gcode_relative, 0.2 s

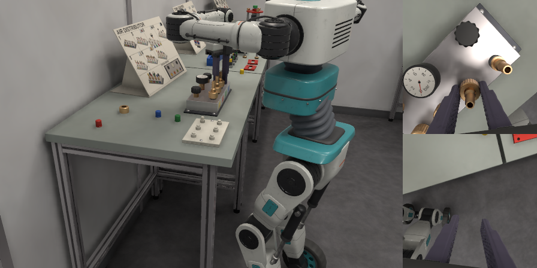R 299 -399 1028, 0 0 -100, -5 -100 0, 40. L 393 -37 933, 0 0 -100, -24 -97 0, 35. Base. Camera -395 1185 1390, 53 -73 -43, -81 -59 2

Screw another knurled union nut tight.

T2 G91 G1 X-0.1 Y0.3 Z-0.2 A0.0 B0.0 C-22.3 S22.2
